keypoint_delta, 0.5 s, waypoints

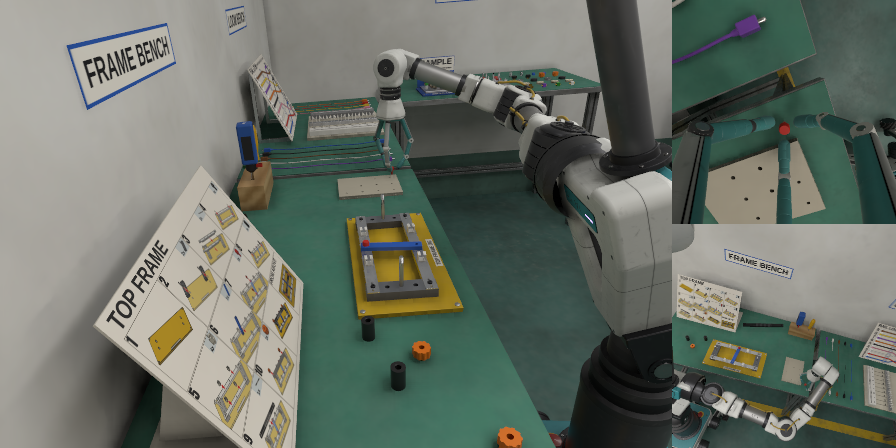R 135 492 1311, 0 100 0, 64 0 -76, 27, tips 0 -19 199, 17 10 199, -17 10 199. Base. Camera 510, -3 46 89, 100 7 0

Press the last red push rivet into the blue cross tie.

R500503500504501496497501505t500505500i496497500m504497500 B500500500
